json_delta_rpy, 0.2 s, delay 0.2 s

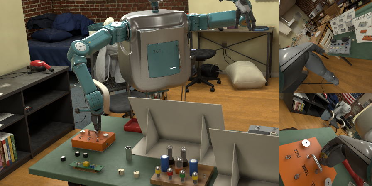R 299 -475 61, 0 -1 -100, -91 41 0, 20, tips 16 28 124, 24 62 125, 7 64 125. L 415 315 493, 0 0 -100, -100 0 0, 96, tips 15 12 123, 21 -106 124, 4 -106 125. Base. Camera 1996 -953 807, -88 37 -31, 41 91 -6

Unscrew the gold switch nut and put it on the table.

{"right": {"position": {"x": -1.2, "y": 0.2, "z": 4.8}, "rotation": {"roll": 0.0, "pitch": 0.0, "yaw": -11.9}, "grip": 0.28, "thumb": {"thumb_x": 0.0, "thumb_y": -1.0, "thumb_z": 0.0}, "index": {"index_x": 0.1, "index_y": 4.3, "index_z": 0.2}, "middle": {"middle_x": 0.0, "middle_y": 1.0, "middle_z": 0.0}}}
